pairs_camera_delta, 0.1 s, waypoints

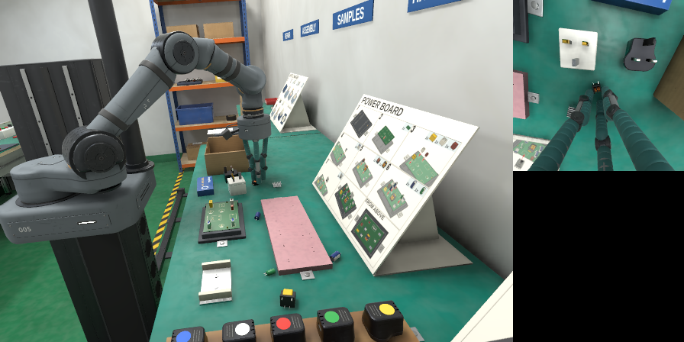R 7 21 979, 8 93 37, -88 -11 46, 20. Base. Camera 396, -7 -93 -36

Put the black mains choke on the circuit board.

position x=-3 y=-36 z=-14 rotation rx=+0.0 ry=+0.2 rz=+0.3 grip=-2 | base forward=+0 left=+0 turn_left=+0.0
